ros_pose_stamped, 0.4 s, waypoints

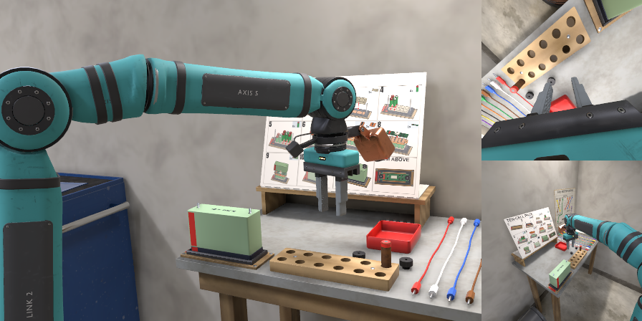R 665 39 116, 0 0 -100, -27 96 0, 38. Base. Camera 140 -806 412, 36 91 -19, 92 -38 -7
pose: {position: {x: 0.6650, y: 0.0393, z: 0.1160}, orientation: {x: 0.137, y: -0.991, z: -0.001, w: 0.001}}
gripper: {position: 0.0375}
base: {forward: 0.0000, left: 0.0000, turn_left: 0.000}

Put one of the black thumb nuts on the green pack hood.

pose: {position: {x: 0.7039, y: 0.0103, z: 0.0524}, orientation: {x: 0.283, y: -0.959, z: -0.001, w: 0.003}}
base: {forward: 0.0002, left: -0.0001, turn_left: 0.000}
